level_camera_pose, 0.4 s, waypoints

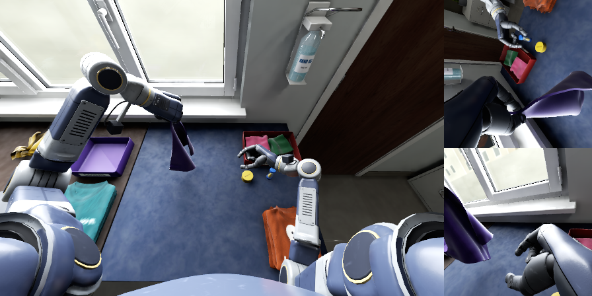R 80 544 326, -84 54 -8, -15 -10 98, 19, tips 15 23 124, 15 71 126, 6 43 74, -10 40 66, -21 39 60. L -171 388 394, -18 85 49, -97 -25 7, 0, tips 15 -43 124, 16 -53 126, 6 -45 63, -10 -43 56, -22 -42 51. Base. Head 0 54. Camera 755, 0 81 58, 100 0 0
R520636332416554492485490598019t500500500i500500500m500500500r500500500l500500500 L457597349482585549403475507000t500500500i500500500m500500500r500500500l500500500 B500500500 E500500

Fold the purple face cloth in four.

R520636332416554492485490598020t500499500m500500499r500500499 L457597348482585549403475508000t507458473i511545469
